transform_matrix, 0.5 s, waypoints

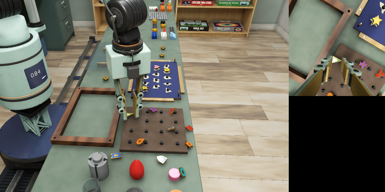R 765 -175 42, -1 -1 -100, 73 69 -1, 29. Base. Camera 1082 -745 589, -33 73 -60, 91 42 0
matrix: -0.689 0.725 -0.006 0.765 0.725 0.688 -0.006 -0.175 0.000 -0.009 -1.000 0.042; gripper: 0.029
base: 0.000 0.000 0.000

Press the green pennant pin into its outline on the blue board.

matrix: -0.689 0.725 -0.005 0.765 0.725 0.689 -0.006 -0.175 -0.001 -0.008 -1.000 0.075; gripper: 0.000
